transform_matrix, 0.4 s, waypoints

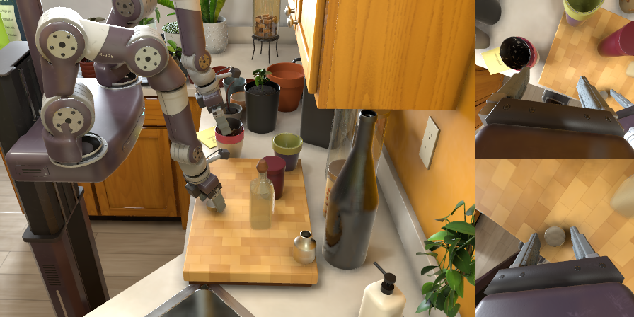R 348 -52 83, 23 26 -94, 73 -68 0, 61. L 371 150 231, 30 17 -94, 20 -97 -11, 94. Camera 457 -1029 898, -3 83 -56, 100 3 -1
right matrix: 0.638 0.734 0.232 0.348 0.688 -0.679 0.255 -0.052 0.345 -0.003 -0.939 0.083; gripper: 0.061
left matrix: 0.933 0.201 0.297 0.371 0.156 -0.974 0.167 0.150 0.323 -0.110 -0.940 0.231; gripper: 0.094

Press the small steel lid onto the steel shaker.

right matrix: 0.638 0.733 0.235 0.348 0.687 -0.680 0.256 -0.052 0.348 -0.002 -0.938 0.079
left matrix: 0.934 0.201 0.297 0.370 0.156 -0.974 0.167 0.150 0.323 -0.110 -0.940 0.231
